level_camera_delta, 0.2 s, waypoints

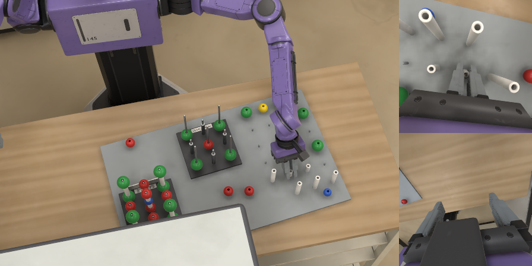R -664 1453 744, 0 100 0, -99 0 -13, 94. L 212 1713 758, 12 91 -40, -95 0 -30, 13. Base. Camera 2542, -4 88 47, 100 4 0

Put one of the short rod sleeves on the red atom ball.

R500500500 L497460501500500500494 B500500500
